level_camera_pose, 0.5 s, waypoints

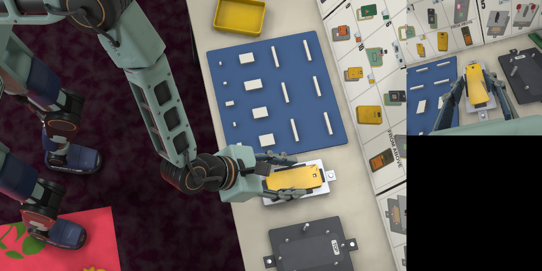R 128 1323 404, 73 67 16, 21 0 -98, 56. Camera 2194, -4 94 35, 100 4 0
R532831351573567516521500402056

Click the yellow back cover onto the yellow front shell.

R523816349572568515521500402090
